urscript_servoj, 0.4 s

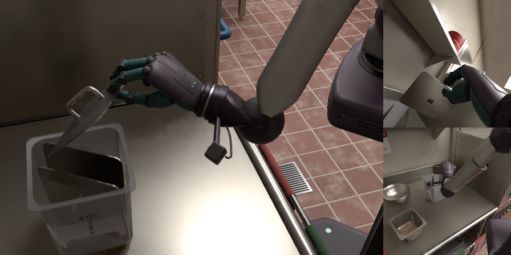R joints -73 41 -4 106 58 -82 -27, 434 459 313, 89 18 -42, 41 9 91, 1, tips 15 41 123, 23 57 125, 7 57 126, -10 41 58, -21 41 52. Torso joints 810. Camera 36 931 784, 36 -65 -68, -87 -48 0
servoj([-1.2696, 0.7114, -0.0664, 1.8500, 1.0096, -1.4342, -0.4719])
rq_move(253)
set_thumb([0.015, 0.041, 0.123])
set_index([0.023, 0.057, 0.125])
set_middle([0.007, 0.057, 0.126])
set_ring([-0.010, 0.041, 0.058])
set_little([-0.021, 0.041, 0.052])
set_torso([0.810])

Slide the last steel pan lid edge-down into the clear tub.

servoj([-1.1221, 0.4616, -0.0643, 1.9346, 0.7336, -0.9439, -0.4773])
rq_move(255)
set_thumb([0.017, 0.054, 0.118])
set_index([0.022, 0.047, 0.122])
set_middle([0.006, 0.046, 0.120])
set_ring([-0.010, 0.041, 0.057])
